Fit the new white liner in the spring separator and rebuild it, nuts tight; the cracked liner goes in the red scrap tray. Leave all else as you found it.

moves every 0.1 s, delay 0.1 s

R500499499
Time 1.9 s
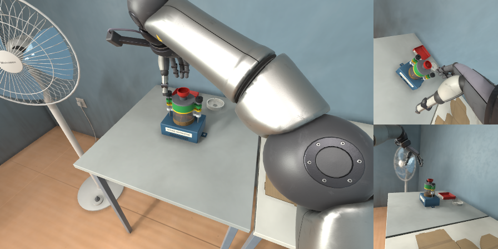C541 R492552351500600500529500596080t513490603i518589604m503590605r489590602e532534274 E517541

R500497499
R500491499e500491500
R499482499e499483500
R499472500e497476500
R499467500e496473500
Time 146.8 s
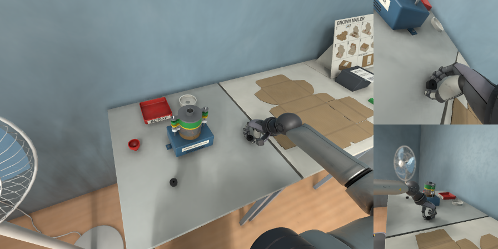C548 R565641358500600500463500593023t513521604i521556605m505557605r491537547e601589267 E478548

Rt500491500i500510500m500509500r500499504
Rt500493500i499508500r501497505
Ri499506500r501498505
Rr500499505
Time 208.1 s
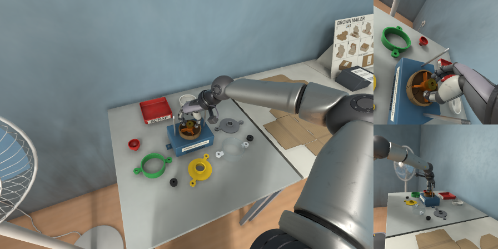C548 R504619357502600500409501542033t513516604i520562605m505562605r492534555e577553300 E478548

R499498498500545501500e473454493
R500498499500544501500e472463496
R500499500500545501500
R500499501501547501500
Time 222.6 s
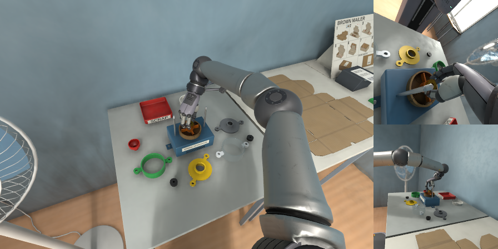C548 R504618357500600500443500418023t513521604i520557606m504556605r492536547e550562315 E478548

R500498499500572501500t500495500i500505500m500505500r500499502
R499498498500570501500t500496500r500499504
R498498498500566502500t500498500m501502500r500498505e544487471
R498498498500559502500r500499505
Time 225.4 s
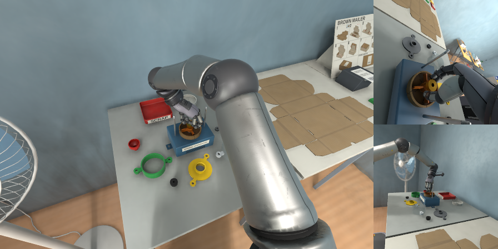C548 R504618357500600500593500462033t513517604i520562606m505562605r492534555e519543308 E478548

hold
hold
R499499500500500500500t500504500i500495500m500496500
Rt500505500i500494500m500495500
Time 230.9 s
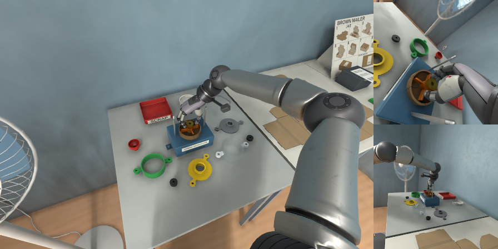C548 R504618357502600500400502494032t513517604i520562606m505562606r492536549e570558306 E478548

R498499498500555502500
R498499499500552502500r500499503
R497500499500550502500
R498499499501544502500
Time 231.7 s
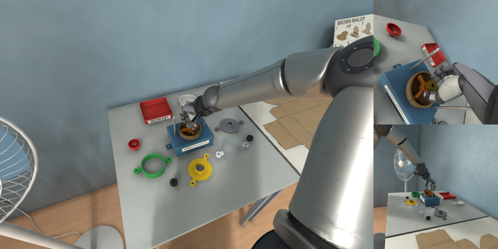C548 R504618357501600500445500583033t513517604i520563606m505562605r492534555e559529296 E478548

R500499500500539501500
R500499501501544500500
R499499501501550500500
R499499500501559500500
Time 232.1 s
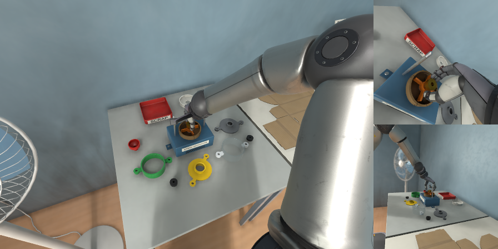C548 R504618357500600499486501599033t513517604i520563606m505562605r492534555e548524295 E478548

R498500499501564500500
R498500498501549500500
R498500498500529500500
hold
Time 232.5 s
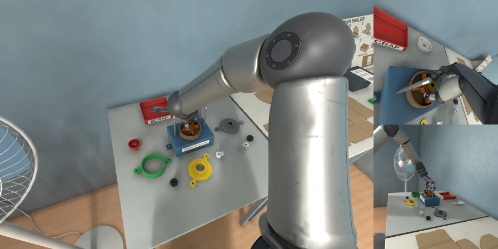C548 R504618357500600500545500589033t513517604i520563606m505562605r492534555e535524296 E478548

hold
hold
hold
Rt500505501i499493500m500495500
Rt500505501
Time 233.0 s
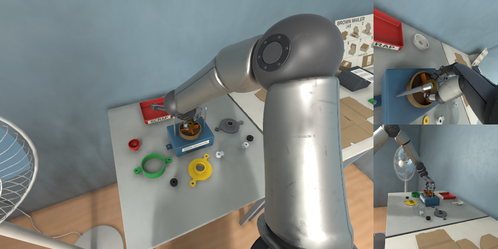C548 R504619357500600500551500586033t513517604i520562606m505562605r492534555e533524297 E478548

Rt500505500i500493500m500495500
Rt500506500i500493500m500494500
Rt500501500i500493500m500495500
Rt500502499i500497499m500499499
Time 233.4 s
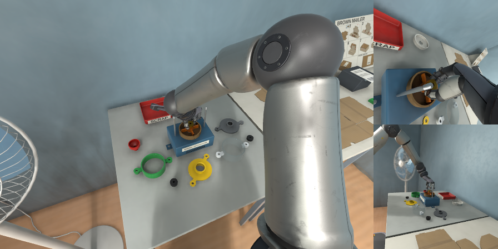C548 R504618357500600500551500586022t513521605i520555606m505556606r492534555e533524297 E478548

Rt501510497i499495498m500497498r500500499
Rt502519495i498492497m500494497r500500498
Rt502522493i498489496m500491496
Rr500500498
R500499499500487500500i498488496m500490497r500500498e512499499
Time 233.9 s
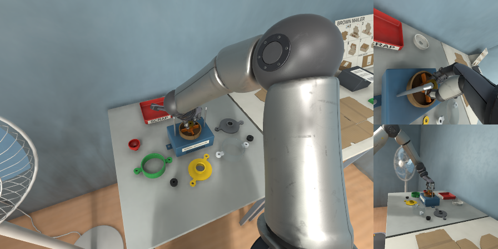C548 R504619357500600500551500586019t513523605i520554606m505555605r492534553e533524297 E478548

R500498499500464500500m500491497r500500498
R500498499500446500500r500500498
R500498498500440500500e546500494
R500498498501443500500t501521493r500500498
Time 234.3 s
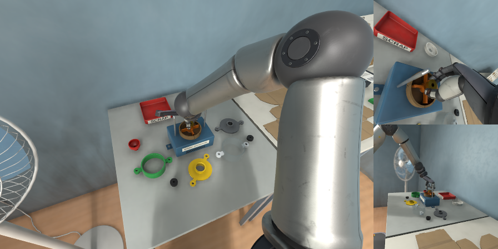C548 R504618357500600499515501599019t513522605i520554606m505554605r492534551e539523296 E478548

R500499498501449500500
R500499498500454500500e518502497
R499499499500461500500r500501498
R499498499501466500500
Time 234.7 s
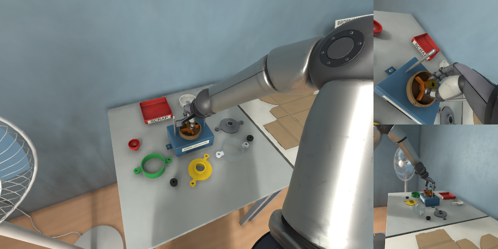C548 R504618357500600499460501592019t513524604i520555606m505555605r492534549e550524294 E478548

R499498499501469501500
R499499499501467500500
R499499499500461500500t501520493r500501499
R500498500500455500500
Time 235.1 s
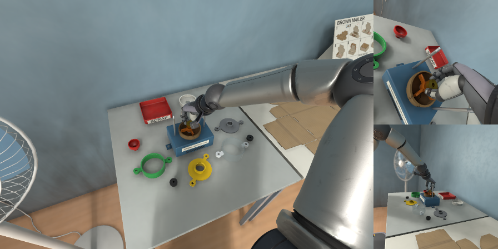C548 R504618357500600500430500572019t513523604i520554606m505555605r492535548e565534297 E478548

R501498500500450500500
R501498500501446500500
R500496499501440501500
R500495499501445502500
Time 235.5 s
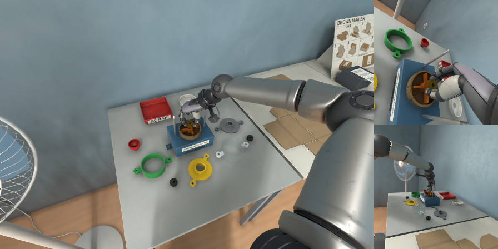C548 R504618357502600499403502525019t513523604i520554606m505555605r492536547e576553301 E478548

R499495499500461502500
hold
hold
hold
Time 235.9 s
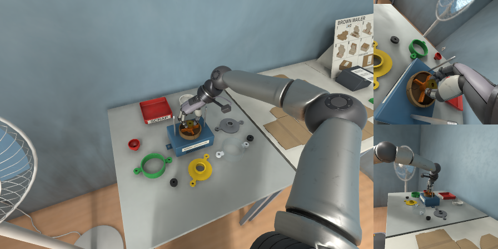C548 R504618356500600499401499484019t513523604i520554606m505555605r492536547e571558305 E478548

hold
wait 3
R499496499501496500500
R500497499501476499500
R500498499501453499500
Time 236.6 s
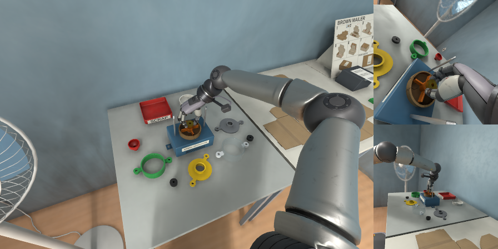C548 R504618357500600500402500483019t513523604i520554606m505555605r492536547e570558306 E478548

R499499499500435499500
R499500499499431500500
R499499499499448501500
R499499499499470501500
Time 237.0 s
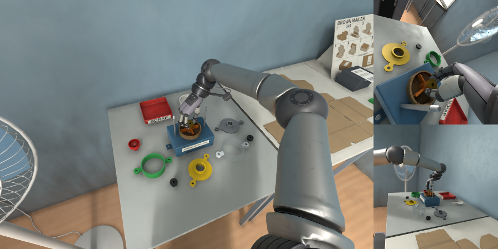C548 R504618357501600501427501431019t513523604i520555606m505555605r492536547e556561313 E478548

hold
hold
hold
hold
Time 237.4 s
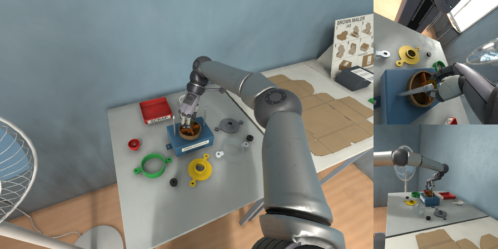C548 R504618357499600500447500415019t514523604i520555606m505555605r492536547e548562315 E478548

R499499499500503499500t500510497i499493498m500495498
R499499499500509499500t500501500i500500501m500499500
R500499499500528500500t500499500i500502500m500502500e530498492
R500499499501549500500t500498500i500503500m500503500
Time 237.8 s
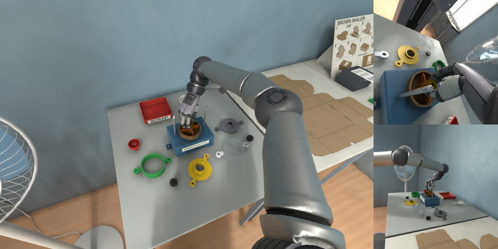C548 R504618357500600500443500418021t513521605i520556607m505555606r492536547e549562315 E478548

R501499499501564500500t500497500i500504499m500504500
R500498498500570500500t500494500i499507499m500506500r500499502
R499498498500569501500t500496500r500499504
R498499498500566502500i500503500r500498505e542488472
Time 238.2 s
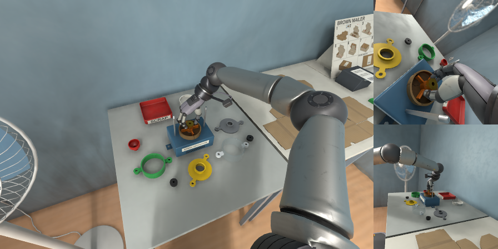C548 R504618357502600501404502471031t513517605i520561606m505561605r492535548e565559309 E478548

R498499498500560502500r500499505
R498498498500554503500i500499500r500500505
R498498499500551502500t499500500i500499500r500500503
R498498499501549501500m500499500r500500502
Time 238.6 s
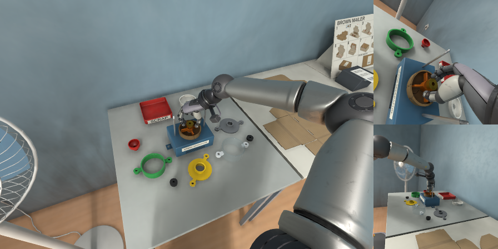C548 R504618357501600500407501537034t513516605i520563606m505563605r492534554e576554301 E478548

R498499499501545501500
R499498499501541501500
R501498499500538501500e436439487
R502498499499537501500e448458490
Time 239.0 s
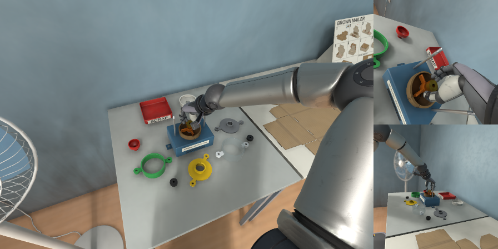C548 R503619357501600501435500576033t512516605i520562606m505562605r492534555e567536298 E478548

R501499499499536501500
R501499500500530501500
R500499501501519501500
hold
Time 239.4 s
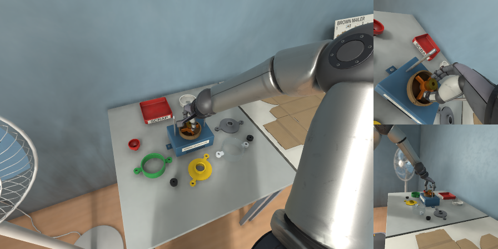C548 R504618357500600499467501594033t512516605i520562606m505562605r492534555e553525295 E478548

R499499500
hold
R499499499
Rt500505500i500495500m500495500
Ri500494500
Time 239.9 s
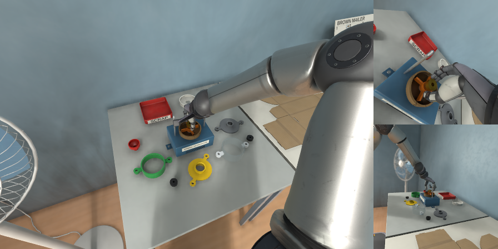C548 R504618357500600500471500596033t512516605i520562606m505562605r492534555e552525295 E478548

Rt500505500i500494500m500495500
Rt500505500i500494500m500494500
Rt500505500i500498500
Rt500503499i500497499m500498499
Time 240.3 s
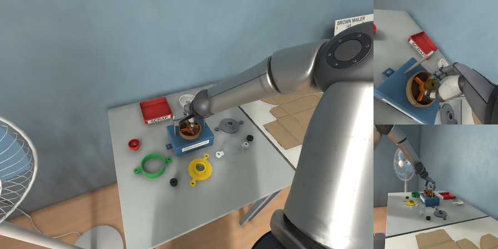C548 R504618357500600500471500596023t512521605i520557606m505556606r492534555e553525295 E478548

Rt501511497i499494498m500495497r500500498
Rt502518494i499490497m500492496
R499499499500499500500t502520494i498489497m499491496r500500497
R499499499500489499500t502520494i498489497m499490497
R499499499500478499500m499490496r500500498e506501499
R499499499500469500500r500500498e521510502
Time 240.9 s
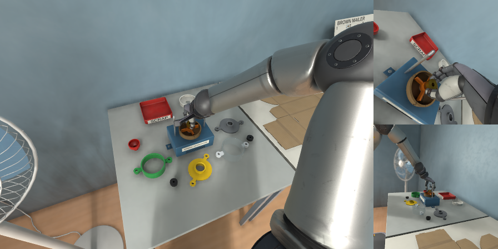C548 R504618357501600500463501593019t513524604i520555606m504555605r492534552e553525295 E478548

R498499500501466500500r500500498
R498499499501464500500
R498499499501461500500r500500498
R499499499500457500500
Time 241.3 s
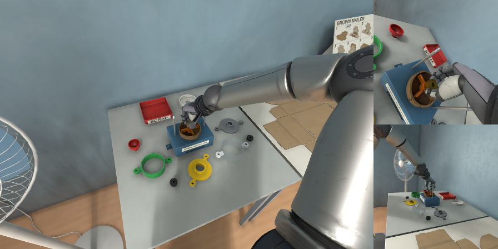C548 R504618357501600500434501576019t512523605i520555605m504555605r492534550e562532297 E478548

R500498500500454500500
R500498500500452500500m501491497r500501498
R500497499500449501500
R500496499500446501500
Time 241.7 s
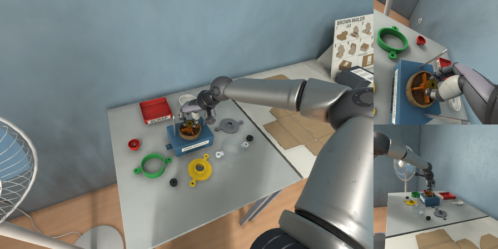C548 R504618357502600500406502535019t512523605i520554605m505554605r492534548e575551300 E478548

R499495499500457502500
R498496499501473502500t502520493r499501500
hold
hold
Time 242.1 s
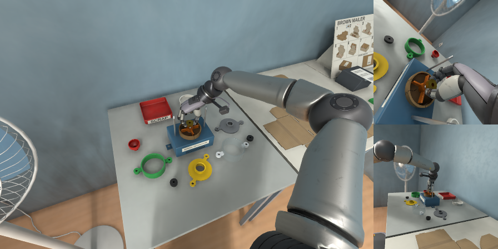C548 R504617357500600500400500492019t512523605i520555606m505555605r491535547e572558305 E478548

R500499499
R500499499500500499500
hold
hold
hold
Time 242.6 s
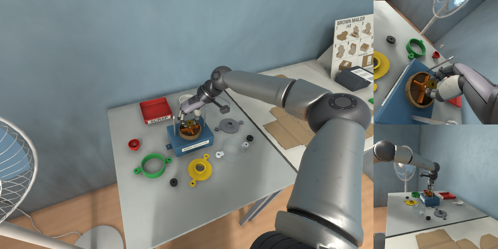C548 R504617357500600500400500490019t512523604i520555606m505555605r491536547e571558305 E478548

R502487497t502521493i499489497m499490496
R506478493500502500500t503522492i498488496
R520482479500504500500i498488496
R534496464500507500500e547511465
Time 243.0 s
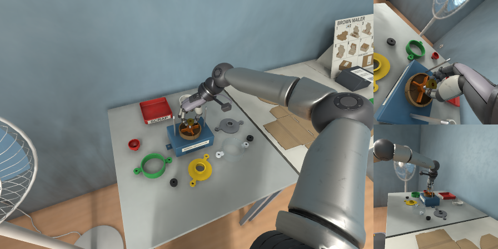C548 R505613356500600500400500491019t512523604i520555606m505555605r491536547e572557304 E478548

R545513452500509500500e558527454
R548523447500510500500
R548529446500511500500
R546532447500510500500
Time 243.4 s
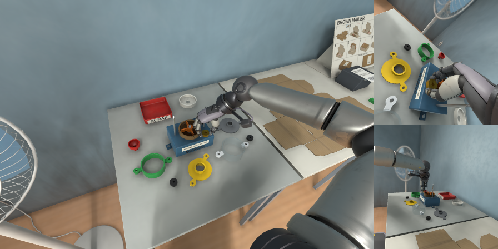C548 R519617342500600500400500501019t513524604i520555606m504555605r491536547e589562292 E478548

R543537450500510500500e532570431
R539541456500509500500
R530542467
R519540479499504499500
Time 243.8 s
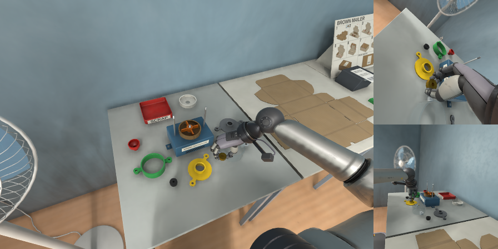C548 R534631325500600501401500513019t513524604i520555606m504555605r491536547e602588266 E478548

R509533490499502499500
R503524496t501521493
R501513499
hold
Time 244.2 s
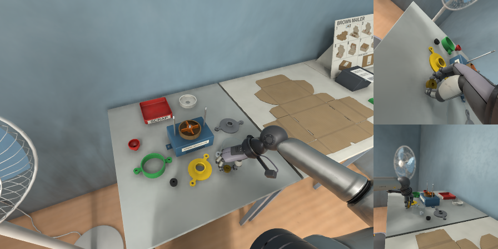C548 R537640322500600500401500515019t513524604i520555606m504555605r491536547e602590262 E478548

hold
hold
R499500500
hold
hold
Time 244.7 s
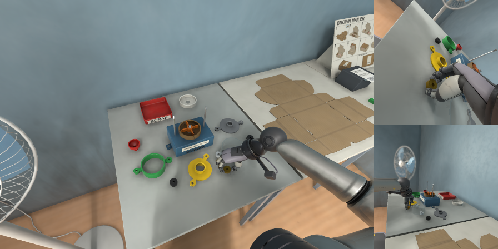C548 R537640323500600500401500515019t512523604i520555606m504555605r491536547e602590262 E478548

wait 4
R499500500
hold
hold
Rt501511497i499494498m500494498
Rt500501500i500500501m500499500
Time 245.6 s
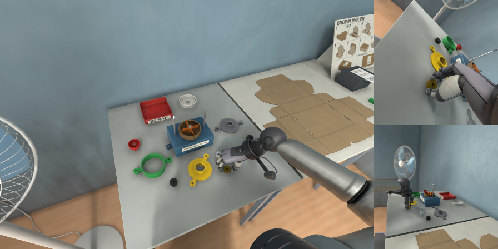C548 R537641323500600500401500515019t512523604i520555606m504555605r491536547e602590262 E478548

Rt500499500i500502500m500502500
Rt500498500i500503500m500503500
Rt500497500i500504500m500504500
Rt500494500i500507500m500507500r500499502
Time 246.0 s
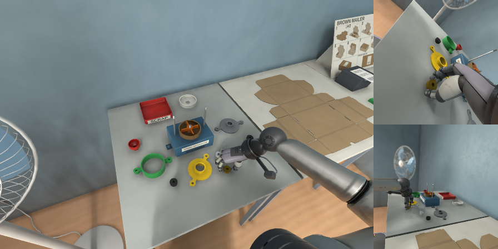C548 R537641323500600500401500515025t512520605i520558606m504558606r491536547e602590262 E478548

Rt501495500i500505500m500505500r500499504
Rt501497500m501503500r500499504
Rr501499505
Rr501499504
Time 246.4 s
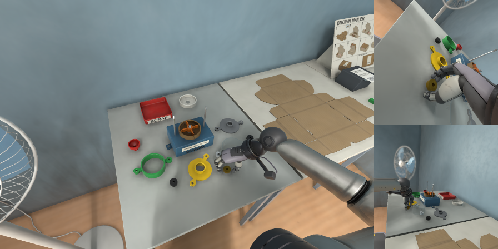C548 R537641323500600500401500515034t512516605i520563606m505563606r491534551e602590262 E478548

hold
Rr500500502
R499493500
R499483500
R497469502
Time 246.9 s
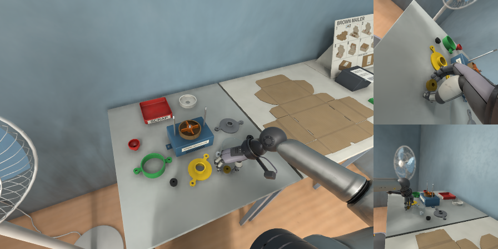C548 R537640323501600500401500515034t513516605i520563606m505563606r492534555e602590262 E478548

R492455507500502500500
R482450518500504500500
R469454531500507500500
R457462543500509500500
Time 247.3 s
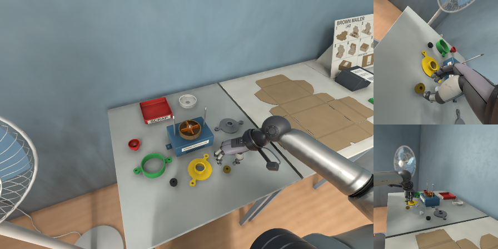C548 R535629325500600500401500516034t513516605i520563606m505563606r492534555e602588265 E478548

R450471550500511500500
R447475554500512500500
R446478555501512500500
R448489552501512501500
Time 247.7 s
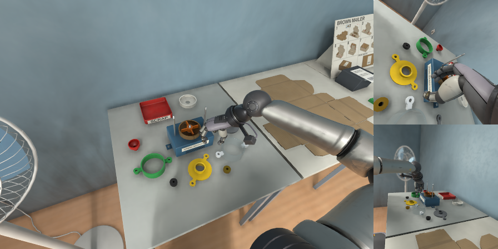C548 R521618339501600499404501527034t513516605i520563606m505563606r492534555e595570283 E478548

R454506545501510501500
R466520534501508501500
R480527520
R491524509
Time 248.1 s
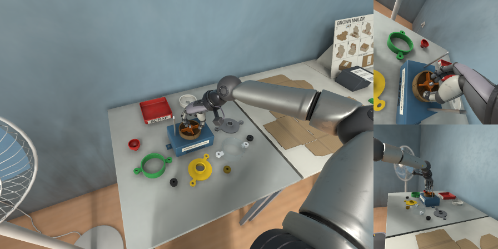C548 R506617354501600499407501538034t513516605i520563606m505563606r492534555e581558298 E478548

hold
R499507500
hold
hold
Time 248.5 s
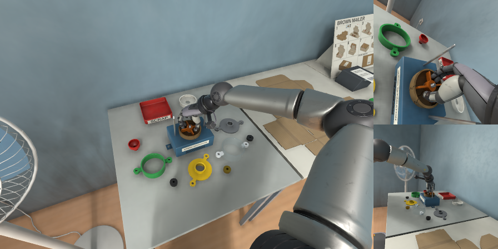C548 R504623357500600500408500540034t513516605i520563606m505563606r492534555e577558301 E478548

hold
R500499499
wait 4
R500499499
hold
hold
Rt500506500i500493500m500494500
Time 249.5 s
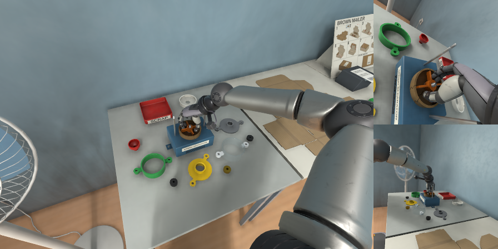C548 R504623357500600500408500540034t513516605i520563606m505563606r492534555e578558301 E478548

hold
Ri500493500m500494500
Rt500505500i500493500m500494500
Rt500505500i500493500m500494500
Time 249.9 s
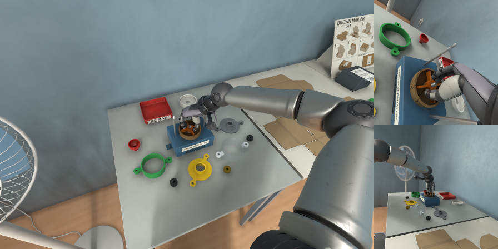C548 R504623357500600500408500540023t513521605i520556606m505557606r492534555e578558301 E478548

Rt500504499i499496499m500498499
Rt501512496i499493497m500495497r500500498
Rt502520493i498490496m499492495
R500494499t502521493i498489496m499490496r500500497
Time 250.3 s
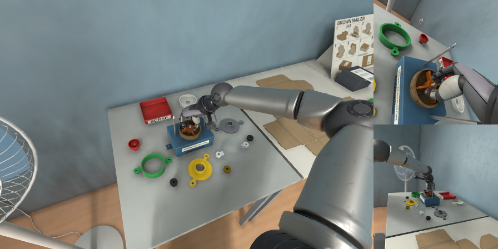C548 R504623357500600500408500540019t513522604i520553606m506555605r492534554e578558301 E478548

R500483499t502521493i498489496m499489496
R499472499t501514496i499492497m499492497r500500498
R499464499i500492498r500500498
R498455499500501500500r500500498
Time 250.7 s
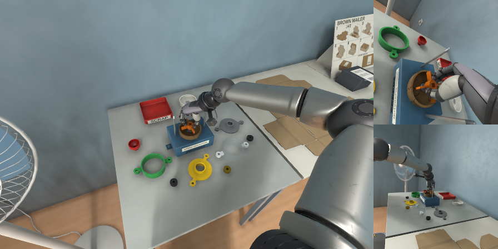C548 R504618357500600500408500540018t513523604i519553605m505554605r492534552e578557300 E478548

R496444499500502500500r500500498
R483442498500509500500e493478497
R464451497500520500500t500515496r500501498
R445470496500532499500
